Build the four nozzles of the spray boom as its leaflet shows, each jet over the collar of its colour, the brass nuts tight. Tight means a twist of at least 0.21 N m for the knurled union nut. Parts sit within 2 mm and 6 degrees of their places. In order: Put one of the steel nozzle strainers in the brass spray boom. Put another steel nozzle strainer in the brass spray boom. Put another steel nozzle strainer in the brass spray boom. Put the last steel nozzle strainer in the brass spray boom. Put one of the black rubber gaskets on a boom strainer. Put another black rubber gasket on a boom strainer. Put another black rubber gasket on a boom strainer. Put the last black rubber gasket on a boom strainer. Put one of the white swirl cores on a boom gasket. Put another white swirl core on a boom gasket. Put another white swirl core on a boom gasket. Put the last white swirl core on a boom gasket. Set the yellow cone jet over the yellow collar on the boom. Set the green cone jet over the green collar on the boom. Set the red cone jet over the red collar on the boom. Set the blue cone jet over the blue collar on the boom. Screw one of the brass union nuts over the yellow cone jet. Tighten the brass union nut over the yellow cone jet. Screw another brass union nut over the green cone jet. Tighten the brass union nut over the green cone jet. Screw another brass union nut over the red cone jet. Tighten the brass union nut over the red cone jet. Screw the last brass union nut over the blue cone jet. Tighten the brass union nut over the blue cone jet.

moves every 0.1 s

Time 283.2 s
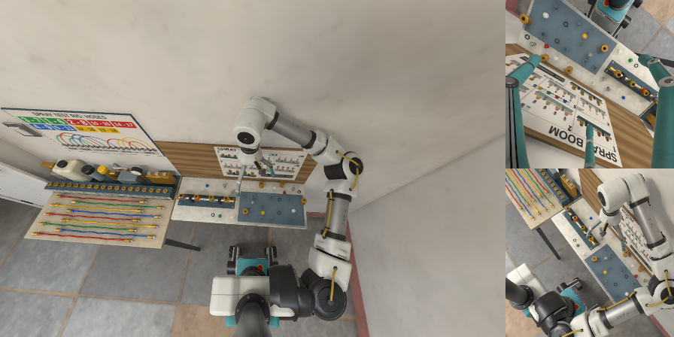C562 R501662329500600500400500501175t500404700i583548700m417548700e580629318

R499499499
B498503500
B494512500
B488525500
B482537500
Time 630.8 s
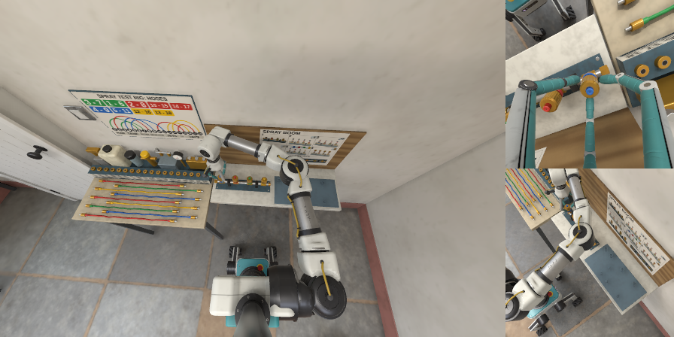C562 R458721354500600500447500585039t500474700i522513699m478513700e542647325

R499499499500464500500
hold
R500500499500495500500
Rt500506500i496498500m504497500
hold
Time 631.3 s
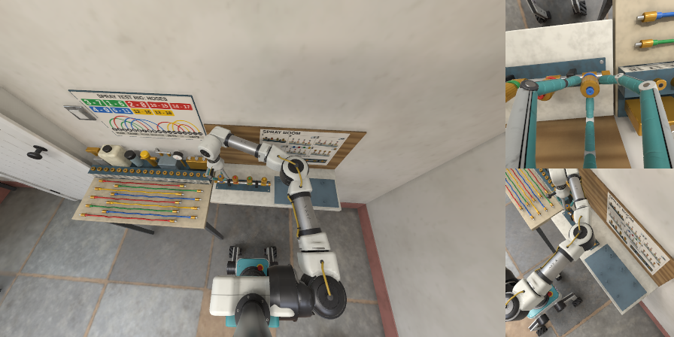C562 R458721354500600500423500564036t500476700i522512699m479513699e543648325

R499499499t500506500i496498500m504497500
Rt500501500i496498500m504498500
Ri501500500m501500500
Rt500508497i493496497m508496497
Rt500515495i485491494m515491494
hold
Rt500513496
hold
Ri487492496
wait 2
R499499499500523500500
R499499499500546500500
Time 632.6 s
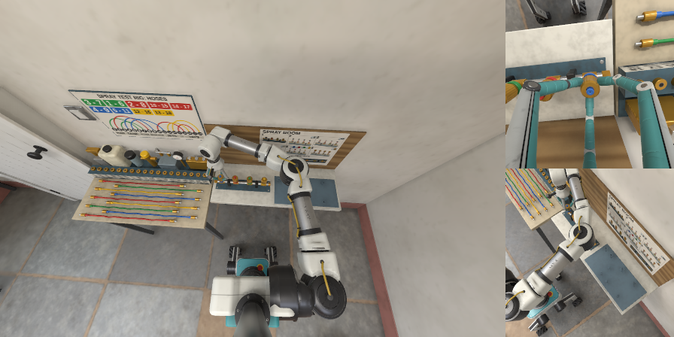C562 R458721354500600500423500564027t500481699i518510699m483510699e542648325

R499499499500564500500
R499499499500569500500
R499498499500571500500i485492495m514490495
R499498499500571500500e498495500
R499498499500572500500i484492495
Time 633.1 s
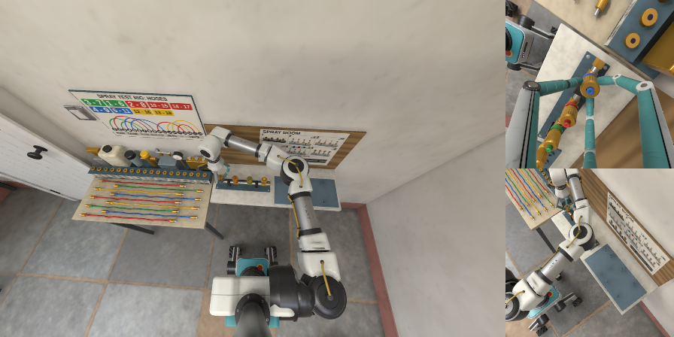C562 R458721354500600500503500600027t500481699i518510699m484510699e543647325

R499498499500572500500t500514496
R499499499500572500500t500515496i483491494m516489494
R499499500500571500500
R499498500500571500500
R499498500500571500500t500515495i482491494m517489493
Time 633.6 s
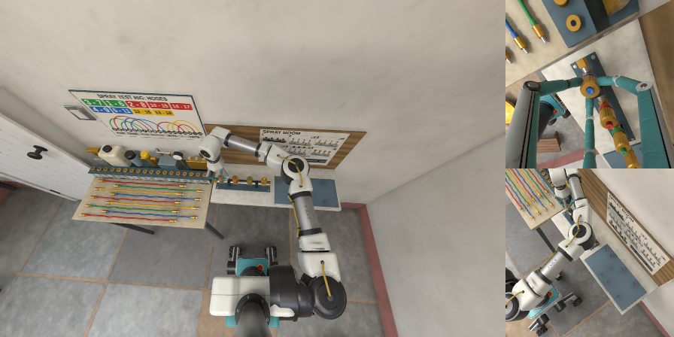C562 R458721354499600500592501540026t500481699i517510699m483510699e543645324

R499498499500572500500t500517494i480489493m519487492
R500498499500572500500m520487492
R500498499500572499500
R500498499500571499500
R500498499500571500500
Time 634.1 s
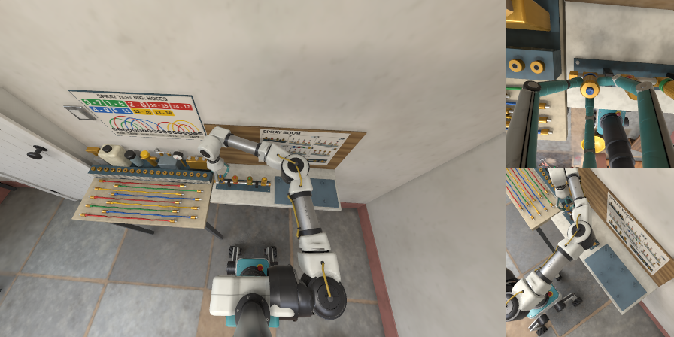C562 R458721354500600500581500442026t500481699i517510699m483509699e542644324

R500498499500572500500
R500498499500572500500
R500498499500572500500e497493499
R500498499500571500500
R500498499500571500500
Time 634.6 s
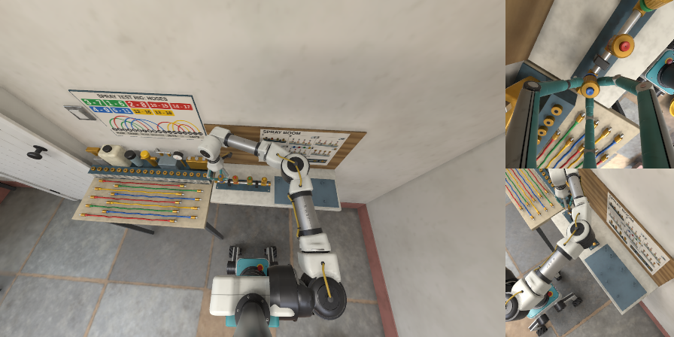C562 R459721354500600500502500400026t500481699i517510699m483510699e542641324

R500498499500571500500
R499498499500572500500
R499498498500572500500
R499498498500572500500
R499498498500572500500
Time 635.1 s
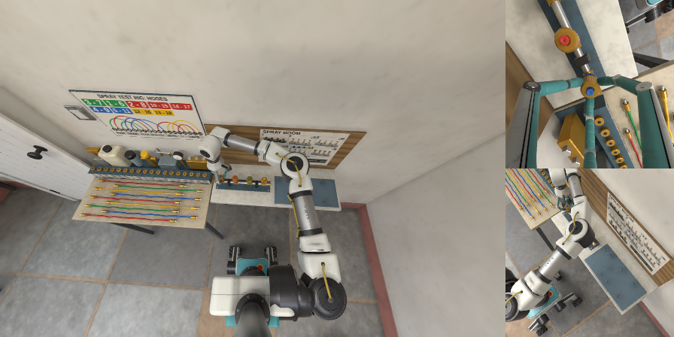C562 R458722354500600500410500456026t500481699i517510699m483510699e542639323

R499498499500568500500
R499498499500548500500
R499498499500526500500
hold
hold
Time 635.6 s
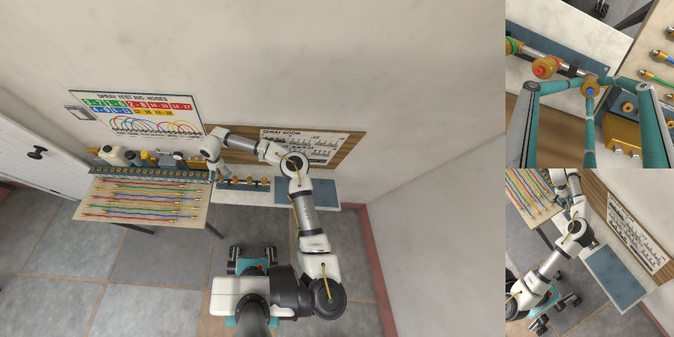C562 R458722355500600500401500517026t500481699i517510699m483510699e541638323

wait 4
R498497499
hold
hold
Rt500508498i490494497m510493497
Rt500501500i500501500m500501500
Rt500499500i501501500m499501500
Ri501501500m499501500
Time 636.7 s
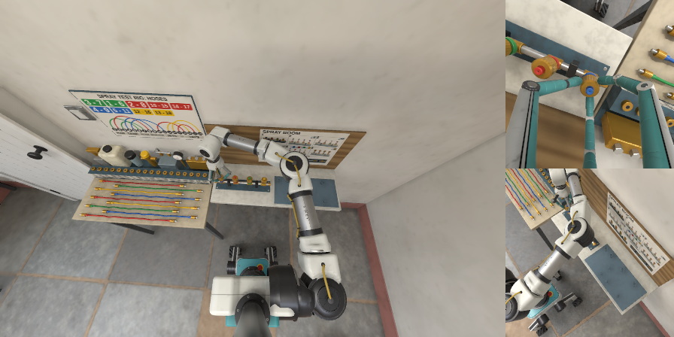C562 R458721355500600500402500518030t500478700i519511699m482511699e541638323

R499498498t500499500i501501500m498501500
Rt500498500i502501500m498501500
Rt500497500i502501500m497502500
hold
Ri501501500
Ri501501500m499500500
R499500499500497500500m499500500
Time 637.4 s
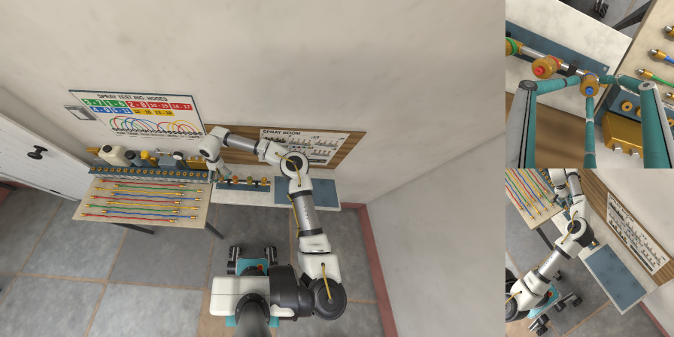C562 R458721354500600500402500518037t500475700i522512700m478513700e541638323

R499500499500490500500t500499500
R499500499500476500500
R499500499500457500500
R500500499500442500500
R500499499501434500500
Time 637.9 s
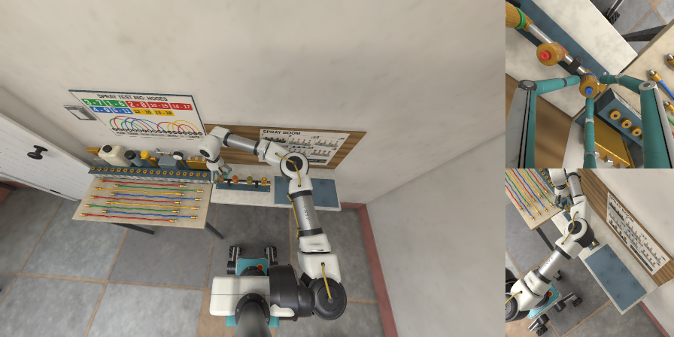C562 R458721354500600499403500477039t500474700i522513700m478513700e541639324

R500499499501431500500
R499499499501431500500
R499500499500430499500
R499499499500430499500
R499499499500430500500
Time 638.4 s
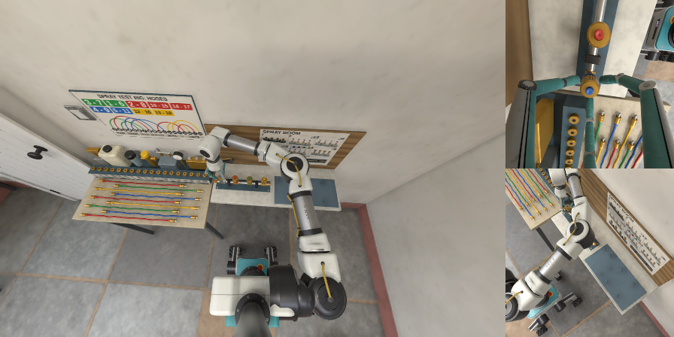C562 R458721354500600500467500406039t500474700i522513700m478513700e542642324

R499499499500430500500
R499499499500430500500
R499499499501430500500
R499499499501430500500
R500499499500431500500
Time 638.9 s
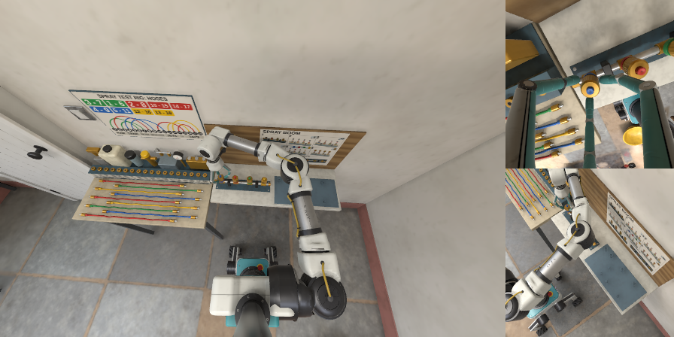C562 R458721355500600500562500422039t500474700i522513700m478513700e542644324

R500499499500431500500
R499499499500430500500
R499499499500430500500
R499499499500430500500
R499499499500430500500
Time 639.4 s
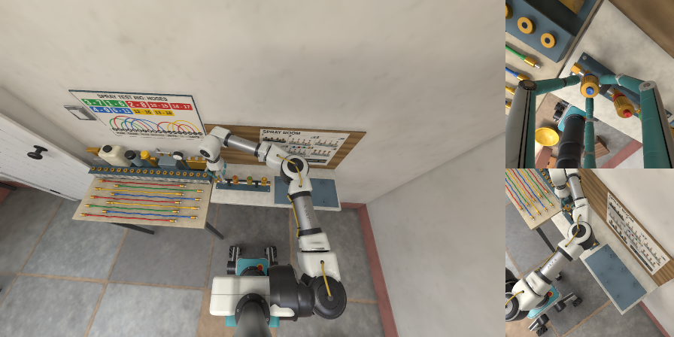C562 R458721355500600500600500501039t500474700i522513700m478513700e542645325

R499499499500430500500
R499499499500430500500
R499499499500430500500
R499499499500430500500
R499499499500431500500
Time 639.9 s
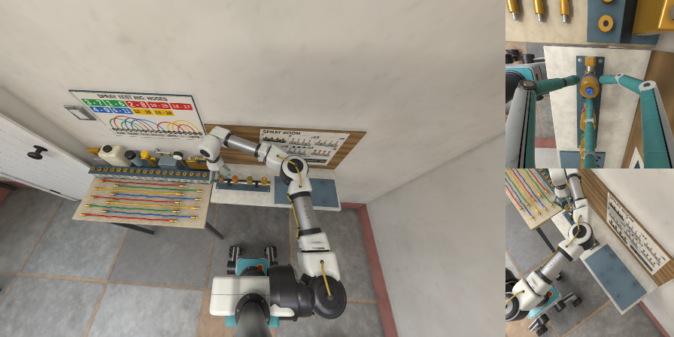C562 R458721355500600500544500590039t500474700i522513700m478513700e542647325

R499499499500431500500e501500499
R499499499500430500500
R499499499500430500500
R499500499500430500500
R499500499500442500500
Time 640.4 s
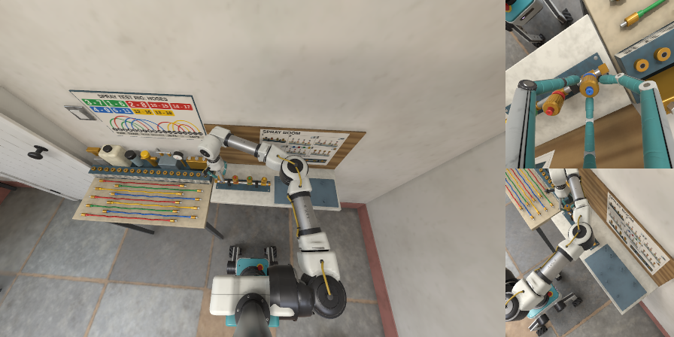C562 R458722355500600500447500585039t500474700i522513700m478513700e542647325

R499499499500464500500
hold
R499499499500495500500
Rt500505500i496497500m505498500
hold
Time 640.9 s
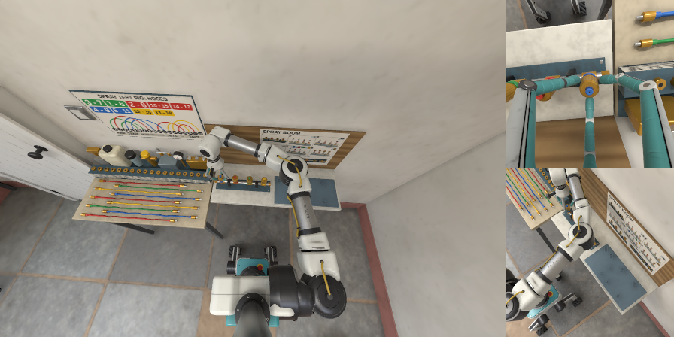C562 R458722355500600500423500564038t500474700i522513700m478513700e542648325

Rt500505500i496497500m505498500
Rt500501500i495498500m504497500
Ri495498500m500499500
Rt500506498i495497498m506496498
Rt500512496i488493495m514492495
Rt500514496i486492494m516491494
Rt500512497
hold
hold
Ri487491495
hold
R500499499
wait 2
R500500499500523500500
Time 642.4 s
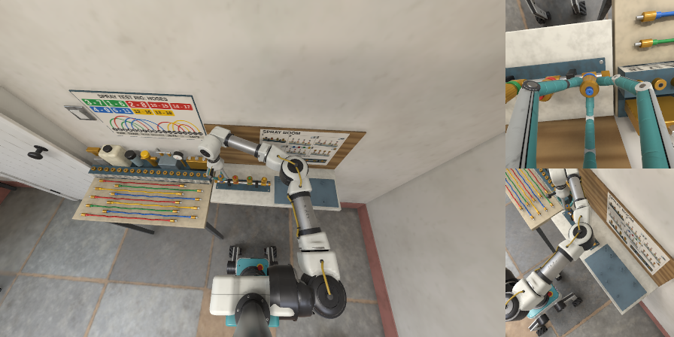C562 R458722355500600499423500564027t500480699i517509699m483510699e542648325

R499500499500546500500
R499499499500563500500
R499499499500569500500i484493495m513490495
R499499499500571500500
R499499499500572500500
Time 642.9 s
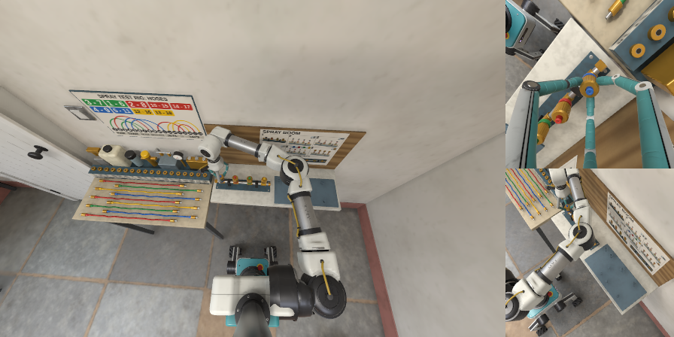C562 R458722355500600500493500600027t500480699i517509699m484511699e542647325

R499499499500572500500
R499499499500571500500
R499499499500571500500
R499499499500571499500
R499499499500572499500m514489494
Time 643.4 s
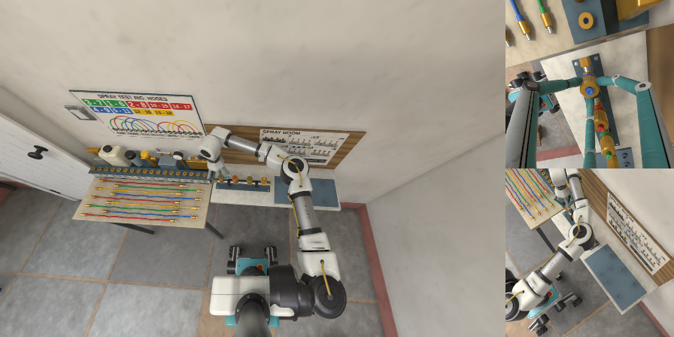C562 R458722355499600500582501557027t500480699i517509699m484511699e542646325

R499499499500572500500e498495500
R499499499500572500500
R499499499500571500500t500512496i484492494m515488494
R499499499500571500500i483491494
R499499499500571500500t500513496
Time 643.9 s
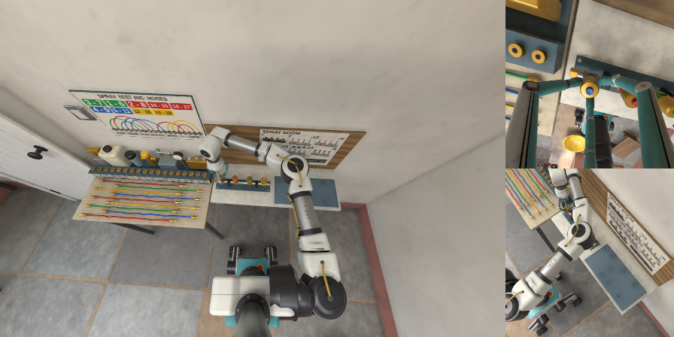C562 R458722355500600500591500459026t500480699i517510699m483511699e542644324

R499499499500572500500m516488493
R499499499500572500500i482491493
R499499499500572500500
R499499499500571500500
R499499499500571500500
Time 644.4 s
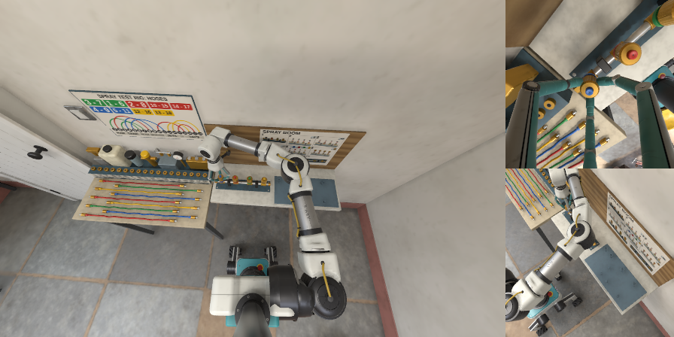C562 R458722355500600500522500402026t500480699i517510699m483511699e542643324

R499498499500571500500
R499498499500572500500
R499498500500572500500e496493499
R499498500500572500500t500510497i485492495m514489495
R499498500500571500500t500511497i484491494m515488494
